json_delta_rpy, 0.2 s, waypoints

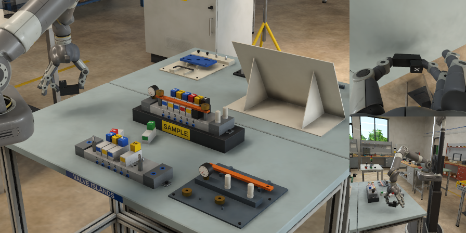R 438 530 107, 1 1 -100, -97 24 0, 68, tips 0 -49 176, 30 94 176, 0 42 178, -30 106 172. Base. Camera -142 -1549 938, 41 81 -42, 89 -46 -2

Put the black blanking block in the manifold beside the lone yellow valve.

{"arm": {"position": {"x": 0.6, "y": -12.2, "z": 54.0}, "rotation": {"roll": 0.0, "pitch": 0.0, "yaw": -3.3}, "grip": 0.35, "thumb": {"thumb_x": 0.0, "thumb_y": 19.4, "thumb_z": -3.0}, "index": {"index_x": 0.0, "index_y": -0.2, "index_z": -0.1}, "middle": {"middle_x": 0.0, "middle_y": -28.1, "middle_z": -6.3}, "ring": {"ring_x": 0.0, "ring_y": 1.0, "ring_z": -0.7}}}
